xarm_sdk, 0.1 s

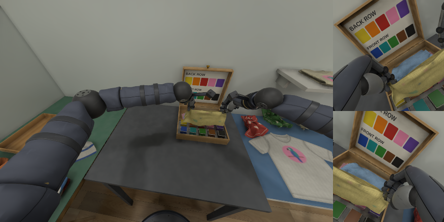R 594 -256 975, 11 17 -98, 99 0 11, 0, tips 17 47 122, 25 57 126, 6 55 124, -10 43 55, -22 42 50. L 603 -84 975, 8 -19 -98, -98 14 -11, 0, tips 16 -66 114, 25 -45 123, 5 -39 118, -10 -43 56, -22 -42 51. Base. Head 5 42. Camera 133 7 1371, 74 7 -67, 9 -100 0
right.set_servo_cartesian([594.3, -255.8, 974.9, 173.6, -10.0, 91.1])
right.set_gripper_position(0)
right.move_thumb(16.8, 46.6, 121.9)
right.move_index(24.6, 56.9, 125.6)
right.move_middle(5.8, 54.7, 124.3)
right.move_ring(-9.9, 43.0, 55.3)
right.move_little(-22.1, 41.7, 50.3)
left.set_servo_cartesian([603.0, -83.6, 974.8, -173.7, -10.0, -99.4])
left.set_gripper_position(0)
left.move_thumb(16.3, -65.7, 114.0)
left.move_index(25.2, -45.4, 123.4)
left.move_middle(5.0, -38.7, 118.2)
left.move_ring(-10.0, -43.2, 55.8)
left.move_little(-21.9, -41.6, 50.8)
base.move(0.0, 0.0, 0.0)
head.move(5.0, 41.9)

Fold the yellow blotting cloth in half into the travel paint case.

right.set_servo_cartesian([598.5, -256.6, 961.7, 173.6, -10.0, 90.6])
right.move_thumb(16.3, 55.0, 118.5)
right.move_index(21.9, 48.8, 122.2)
right.move_middle(5.5, 49.6, 121.8)
right.move_ring(-10.2, 42.6, 55.7)
right.move_little(-21.8, 41.7, 50.3)
left.set_servo_cartesian([607.3, -84.4, 962.6, -173.6, -9.9, -99.4])
left.move_thumb(18.4, -72.6, 109.7)
left.move_index(19.7, -36.3, 118.4)
left.move_middle(5.0, -36.8, 117.1)
left.move_ring(-10.1, -43.5, 55.8)
left.move_little(-21.6, -41.6, 50.8)
base.move(0.1, 0.0, 0.0)
head.move(5.1, 41.9)
